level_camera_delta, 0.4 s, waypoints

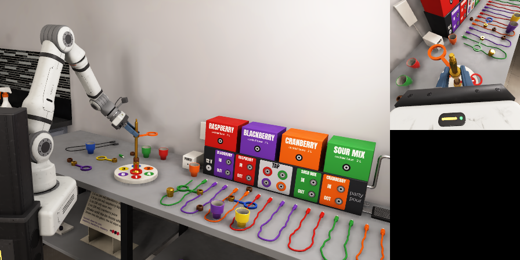R -259 442 1546, 75 66 5, 7 0 -100, 26. Base. Camera 1518, 1 26 97, 100 -5 0

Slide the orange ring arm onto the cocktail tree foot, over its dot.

R500586500500500500475 B500500500
